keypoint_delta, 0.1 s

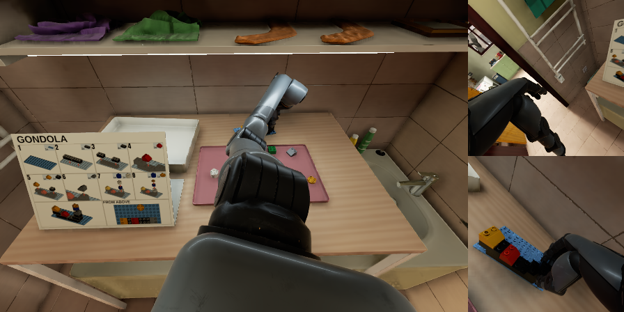R 170 531 769, -5 100 -3, -32 1 95, 25, tips 17 25 123, 25 67 125, 6 67 124, -14 43 56. L -506 246 -31, 0 100 0, 96 0 -27, 96, tips 17 13 122, 29 -106 123, 6 -107 125, -18 -107 121. Base. Head -75 45. Camera 595, 0 70 71, 100 0 0

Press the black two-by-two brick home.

R501510501492501512502501484t504529490i499485496m500487495r500500500 L500500503501500499501500499 B500500500
